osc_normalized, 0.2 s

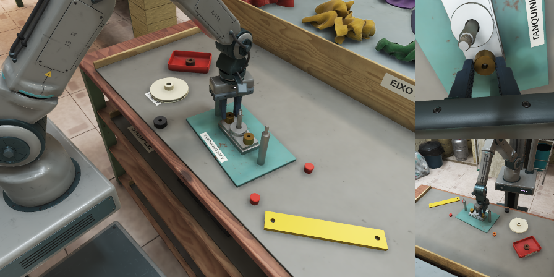R 552 -128 74, 1 0 -100, -89 46 -1, 28. Base. Camera 15 -579 661, 50 51 -70, 71 -70 0

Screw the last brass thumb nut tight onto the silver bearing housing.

[0.005, 0.003, 0.000, 0.002, -0.002, -0.592, 0.56, 0.000, 0.000, 0.000]
